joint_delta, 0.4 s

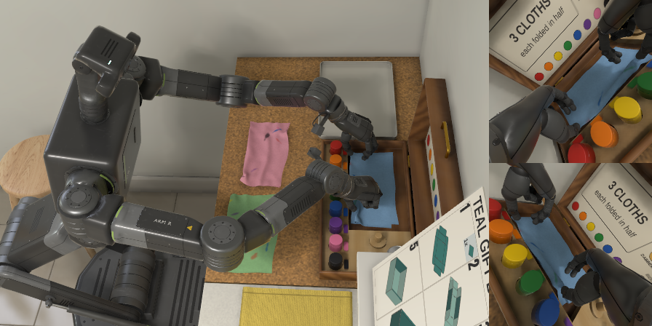R joints 95 13 -91 61 -112 50 -152, 700 -9 43, 5 -1 -100, 89 45 5, 25, tips 15 27 124, 24 66 125, 7 67 125, -10 40 67, -21 39 60. L joints 66 21 -35 75 34 -75 13, 695 171 41, 5 0 -100, -97 23 -5, 25, tips 15 -27 124, 24 -66 126, 6 -66 125, -10 -41 66, -21 -39 59. Torso joints 174. Base. Camera 602 -1018 1433, -12 63 -77, 99 9 -8

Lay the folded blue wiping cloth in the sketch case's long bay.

R523500510498514517496501t500499500i500501500m500499500r500500500l500500500 L533494504489510477489499t500500500i500500500m500500500r500500500l500500499 B500500500
